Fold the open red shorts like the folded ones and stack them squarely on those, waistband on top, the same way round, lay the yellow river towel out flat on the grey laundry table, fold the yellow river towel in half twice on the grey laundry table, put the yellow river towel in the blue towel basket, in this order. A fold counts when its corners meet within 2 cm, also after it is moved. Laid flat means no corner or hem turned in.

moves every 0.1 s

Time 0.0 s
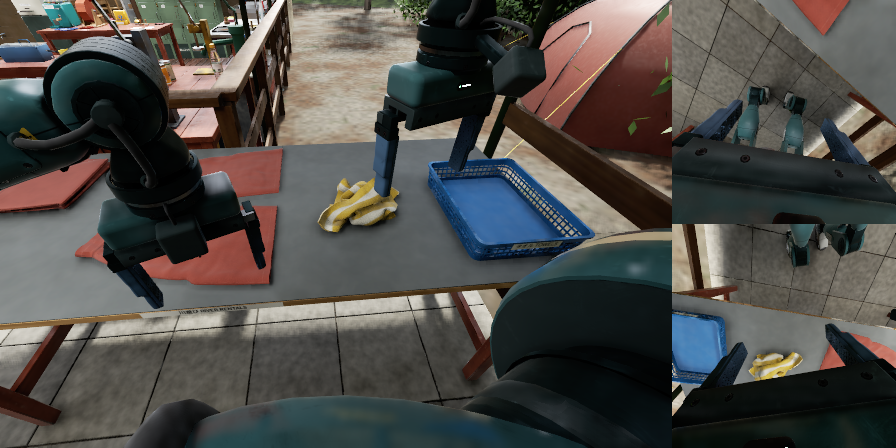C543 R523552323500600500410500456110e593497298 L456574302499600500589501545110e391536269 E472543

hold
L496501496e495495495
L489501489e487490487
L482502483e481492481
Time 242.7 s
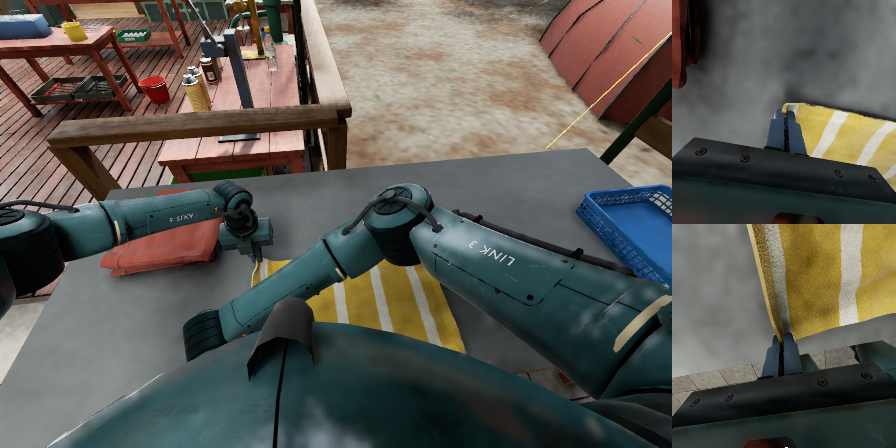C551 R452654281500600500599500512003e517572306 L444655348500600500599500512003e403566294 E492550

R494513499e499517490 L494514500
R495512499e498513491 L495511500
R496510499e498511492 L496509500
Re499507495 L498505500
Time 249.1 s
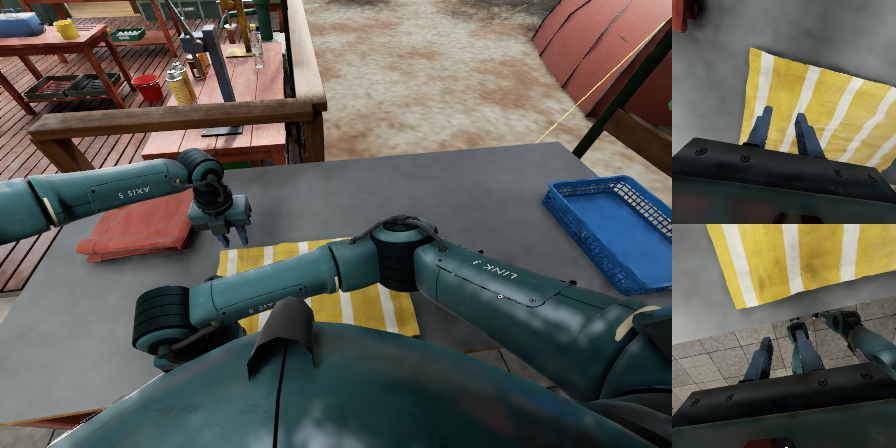C551 R446635281500600500599500512033e518580302 L436635347500600500599500512033e392555291 E492550

hold
hold
R503496503500497500513 L500498500500497500514
R507492507500495500500 L500495500500494500500
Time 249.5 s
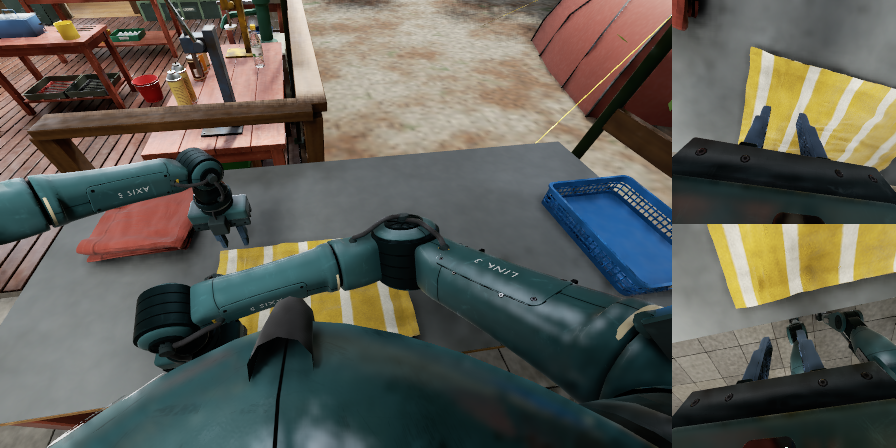C551 R447634282500600500599500515040e519579302 L436635347500600500599500515041e392555291 E492550

R510490509500494500500 L500493500500493500500
R511490510500493500500 L500492500500492500500
R511489511500492500500 L499492500500491500500
R512489512500491500500 L499491501500490500500
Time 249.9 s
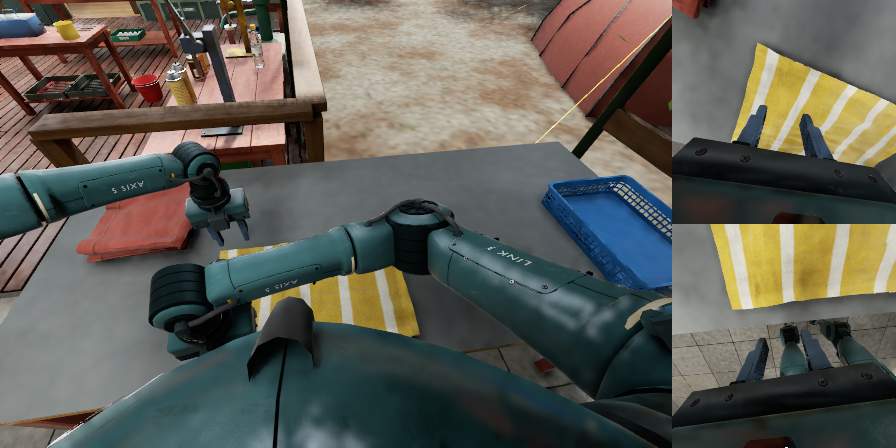C551 R451630286500600500597500524046e523577306 L436632347500600500597500525047e391554291 E492550

R513488513500491500500 L499491501500489500500
R514487514500490500500 L499491501500489500500
R516486515500490500500 L499491501499489500500
R517486516500489500500 L499490501499488500500
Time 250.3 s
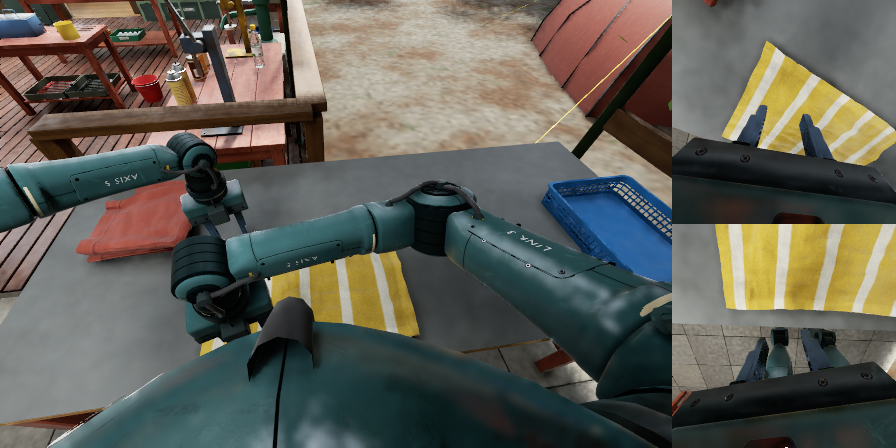C551 R458624292500600501592500539046e530573311 L435627347500600500590500543047e391552291 E492550

R518487518499488500500 L499490501500487500500
R518487519499488500500 L498489501500487500500
R519487520500488500500 L498489501500486500500
R521487521500488499500 L498489502500486500500
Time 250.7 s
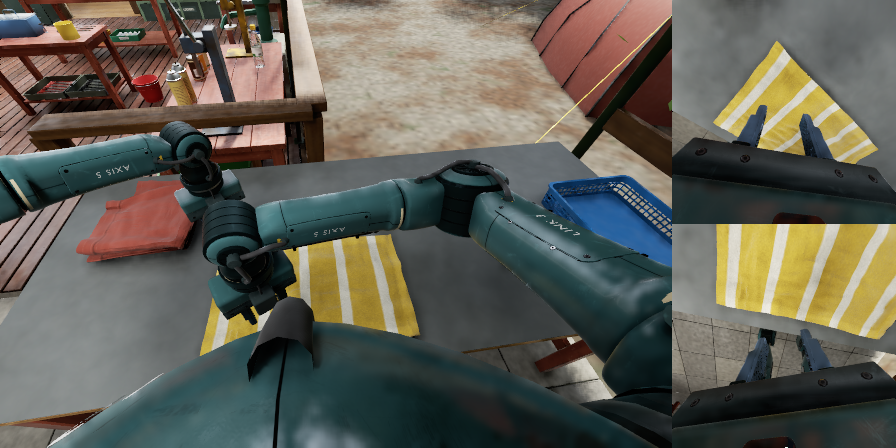C551 R466618300500600500583500555046e539568315 L435623348500600500580500560047e390550290 E492550

R522487522500487499500 L498490502500485500500
R522488523500487500500 L497490502500485500500
R523490524500487500500 L497490502499485500500
R524491525500486500500 L497490502499485500500
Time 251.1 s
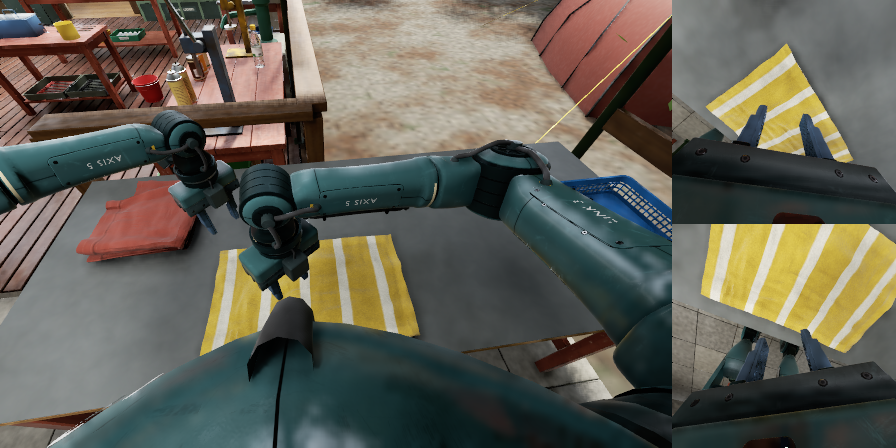C551 R476613310500600500571500570046e549563318 L433618349500600500565500576047e389549290 E492550

R525492526500486500500 L497490503500487500500
R526492526500487500500 L497491502500488500500
R526492527500487500500 L496491502500488500500
R526492528500487500500 L495491503500488500500
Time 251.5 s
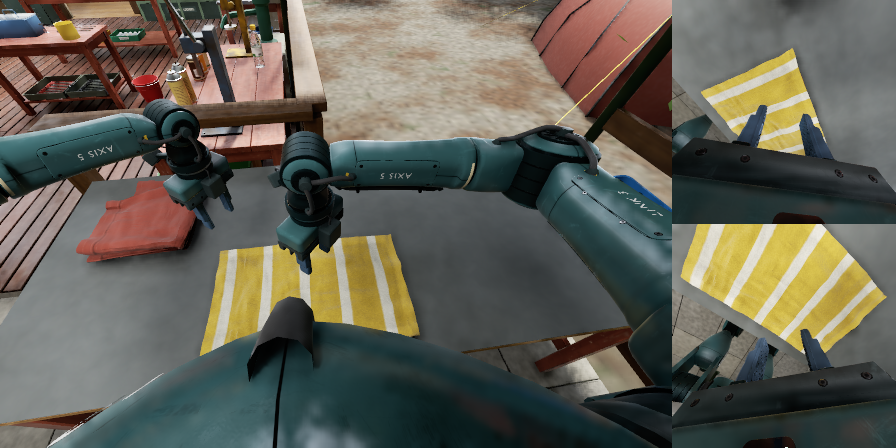C551 R487610321500600500556500583046e561558318 L432614350500600500549500587047e388547290 E492550

R527493529500487500500 L495491504500488500500
R527494529500487499500 L495491504500488500500
R527494529500487499500 L494491504500489500500
R527493529500487500500 L493492504500489500500
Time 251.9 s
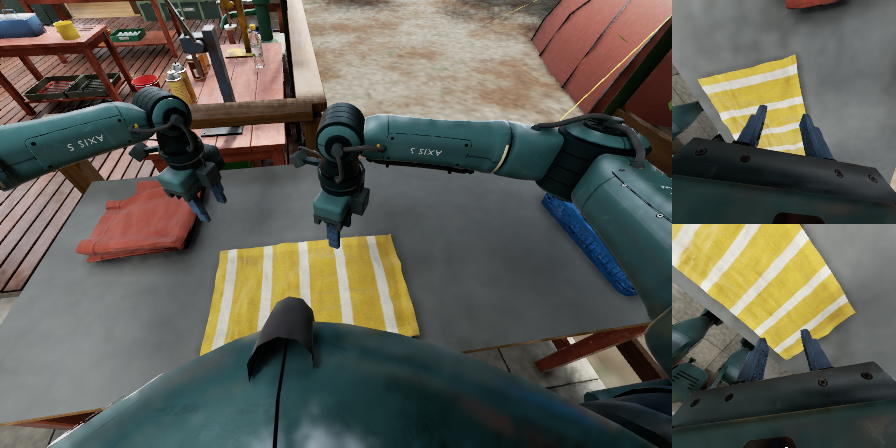C551 R497607331500600500541500591046e571554317 L430611351500600500536500593047e388545290 E492550

R527494529500487500500 L493493504500489500500
R527495530500488500500 L494493504499489500500
R526496529500488500500 L493493504499490500500
R526496528500489500500 L493493504500490500500
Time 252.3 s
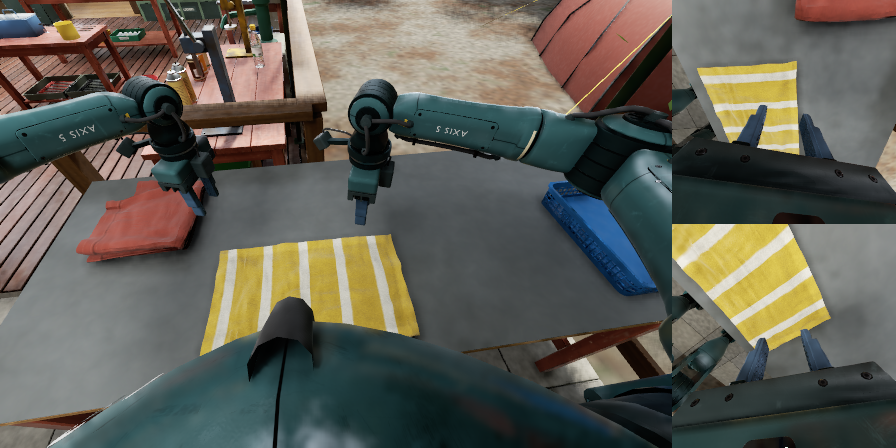C551 R509605344500600500524500597046e578552315 L427608353500600499520500598047e388544290 E492550

R525496528500489500500 L493494504500490500500
R524497528500489500500 L494494504500491500500
R523498526500490499500 L494495504500491500500
R523498525501491499500 L494495504500491500500
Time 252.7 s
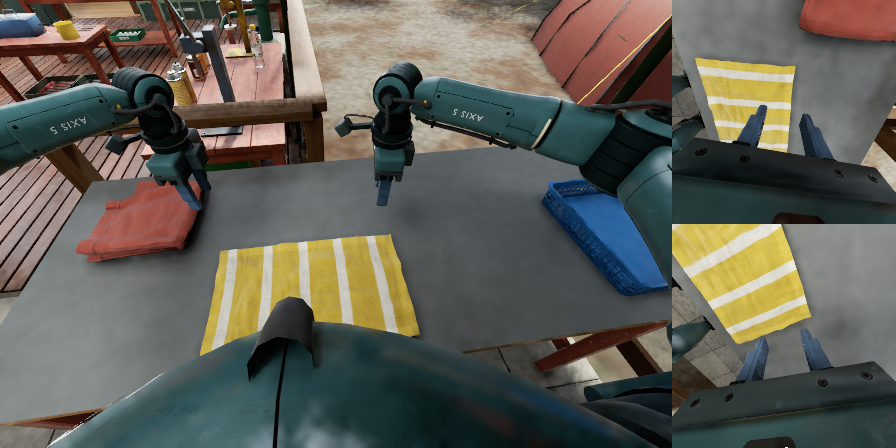C551 R520604357500600499507501600046e582550314 L424605355500600500504500600047e387543290 E492550

R522498524501491500500 L493496504500492500500
R520499523500491500500 L494496504500493500500
R518499521500492500500 L495496503500493500500
R517499519500493500500 L495497503500494500500
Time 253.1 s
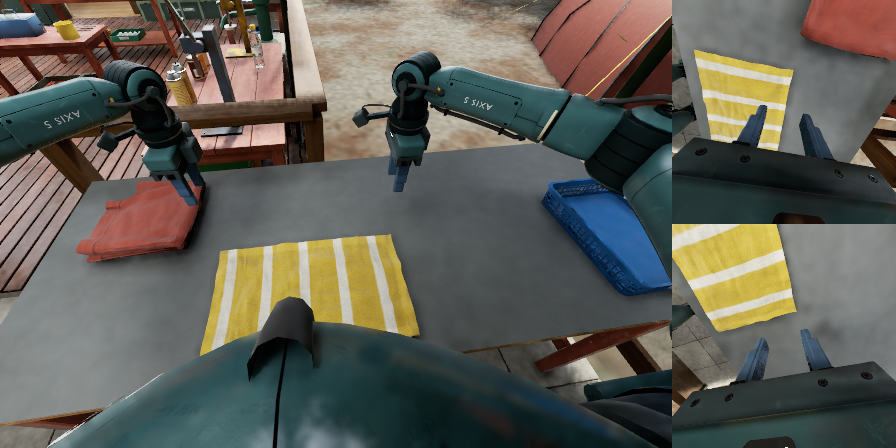C551 R529603366500600500494500600046e582549313 L422604356501600500494500600047e388543290 E492550

R517500518500494500500 L495497503500494500500
R514500516500494500500 L496497503500495500500
R508500510
L499500500500499501500
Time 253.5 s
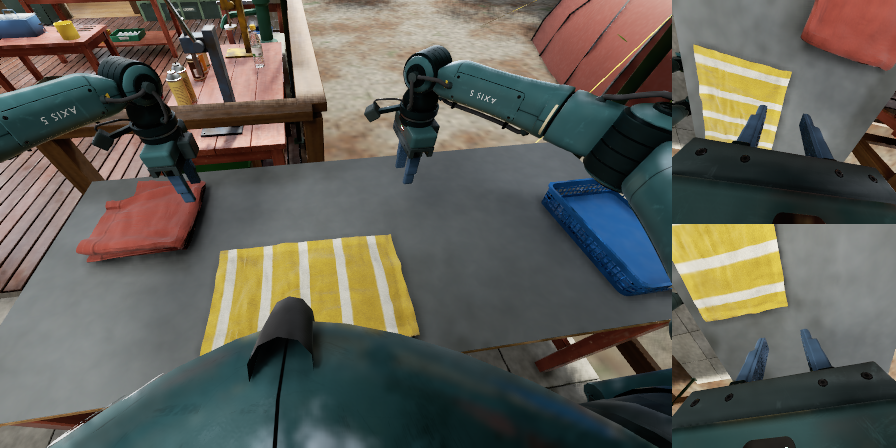C551 R534603371500600500488500599046e582548314 L420603357500600500488500599047e388542290 E492550

hold
L500500500500500500500
hold
R500504500e500504500 L500504500e500501500
R500510500e500510500 L500511500e500508500
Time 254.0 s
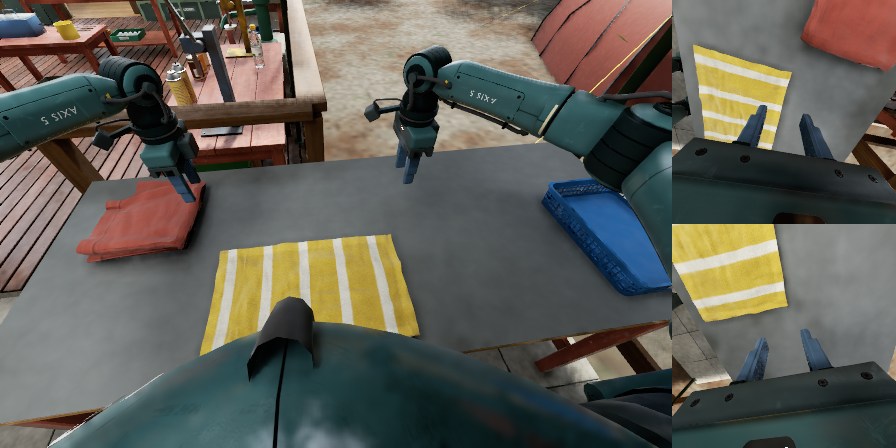C551 R534603371500600500488500599046e582548314 L420603357500600500488500599047e388542290 E492550

R500518500e500518500 L500517500e500516500
R500523500e500522500 L500523500e500522500
R500528500e500525500 L500528500e500525500
R500527500e500525500 L500527500e500525500
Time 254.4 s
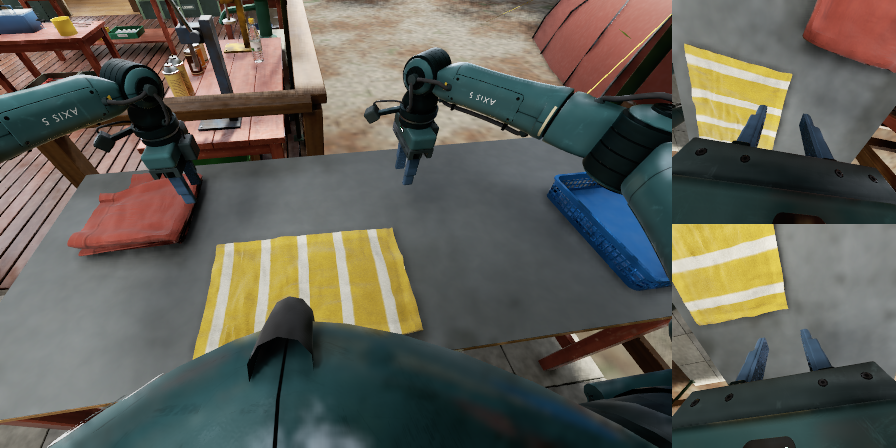C551 R534604371500600500488500599046e582549314 L420604357500600500488500599047e388542290 E492550

R500525500e500524500 L500525500e500524500
R500521500e500522500 L500521500e500522500
R500520500e500521500 L500520500e500521500
R500521500e500521500 L500521500e500521500
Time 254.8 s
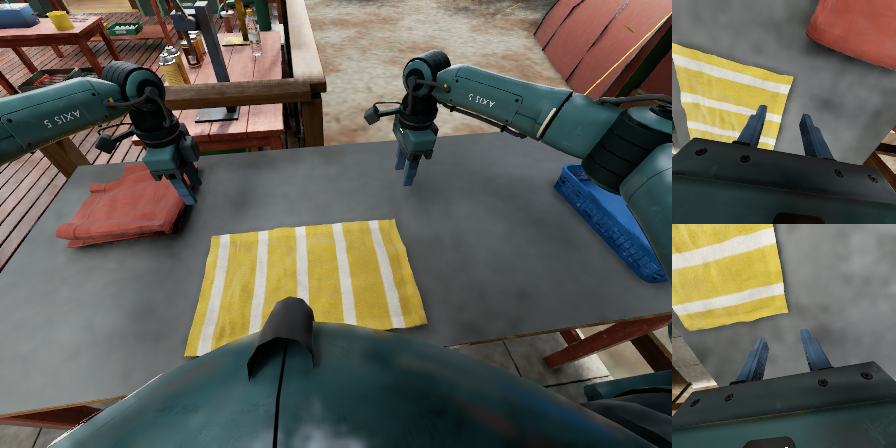C551 R534604371500600500488500599046e582550314 L420604357500600500488500599047e388543290 E492550

R500522500e500522500 L499522500e500521500
R500521500e500522500 L500521500e500522500
R500521500e500521500 L500521500e500522500
R500519499e501519500 L500519500e500520500
